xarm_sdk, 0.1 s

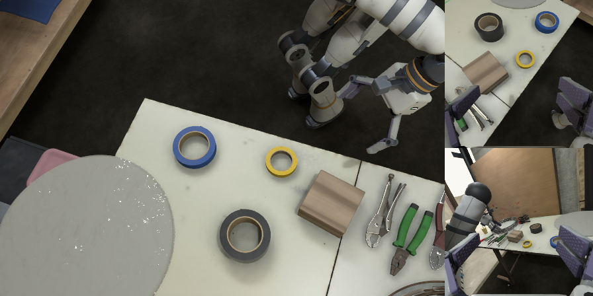R 325 27 340, 30 95 -7, 90 -31 -30, 120. L 290 491 191, 54 -11 -83, -14 -99 5, 120. Camera 629 749 921, -9 -41 -91, -91 41 -10
right.set_servo_cartesian([324.5, 26.8, 339.8, -103.1, -72.0, -5.2])
right.set_gripper_position(850)
left.set_servo_cartesian([290.0, 490.8, 191.1, 176.9, -33.6, -6.1])
left.set_gripper_position(850)

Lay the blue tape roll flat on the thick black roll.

right.set_servo_cartesian([324.9, 27.2, 339.7, -103.0, -72.0, -5.2])
left.set_servo_cartesian([316.4, 492.0, 147.1, 177.5, -38.6, -9.9])
